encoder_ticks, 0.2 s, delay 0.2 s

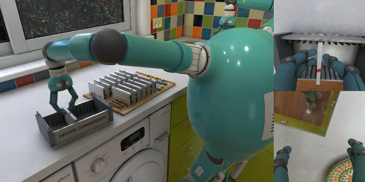R joints 72 104 -36 125 -63 99 -166, 311 -348 201, 1 1 -100, 84 54 1, 126, tips 0 -75 146, 12 74 147, -12 74 147. L joints 88 122 -95 94 -71 79 -95, 271 634 86, -3 0 -100, 13 -99 0, 14, tips 0 16 146, 12 -15 147, -12 -15 147. Torso joints 476. Base. Camera -514 767 525, 77 -46 -45, -52 -85 -3
2864,3235,1635,3472,1330,3177,156,126,0,-75,146,12,74,147,-12,74,147,3049,3432,965,3115,1236,2942,964,14,0,16,146,12,-15,147,-12,-15,147,476,0,0,2048

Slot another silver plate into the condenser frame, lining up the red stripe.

2863,3234,1634,3471,1329,3177,157,126,0,-75,146,12,74,147,-12,74,147,3113,3445,987,3119,1223,3008,985,17,0,18,146,12,-17,147,-12,-17,147,477,0,0,2048
